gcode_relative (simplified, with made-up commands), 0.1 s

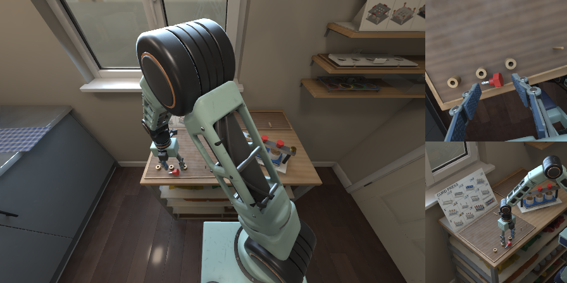R 360 329 951, 0 -2 -100, -3 -100 2, 68. Base. Camera -2 135 1561, 65 0 -76, 1 -100 0

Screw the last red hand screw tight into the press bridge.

G91 G1 X-0.1 Y-0.9 Z-2.2 A-0.5 B-0.1 C0.1 S67.6
